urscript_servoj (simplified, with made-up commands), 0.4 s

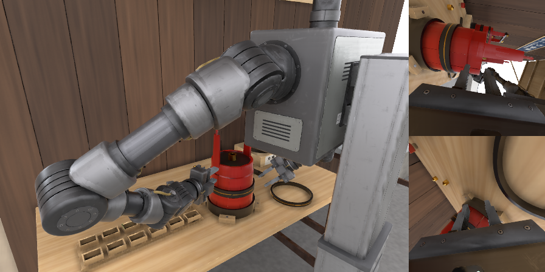R joints 22 55 -111 124 48 -31 -39, 295 -205 68, 61 44 -66, -72 -4 -70, 35. L joints 37 57 -106 122 20 13 -63, 306 102 205, 25 -96 -11, -5 -13 99, 32. Torso joints 825. Base. Camera -227 657 631, 68 -65 -35, -69 -72 0
right: servoj([0.3846, 0.9590, -1.9314, 2.1566, 0.8333, -0.5476, -0.6808])
right: rq_move(173)
left: servoj([0.6457, 1.0017, -1.8505, 2.1342, 0.3422, 0.2247, -1.1020])
left: rq_move(181)
set_torso([0.825])
set_base([0.000, 0.000, 0.0000])

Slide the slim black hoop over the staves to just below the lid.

right: servoj([0.7544, 0.9495, -2.0162, 2.2574, 0.1689, -0.9742, -0.0716])
left: servoj([0.4419, 0.9637, -1.8333, 2.1864, 0.5769, 0.2157, -1.1682])
set_torso([0.824])
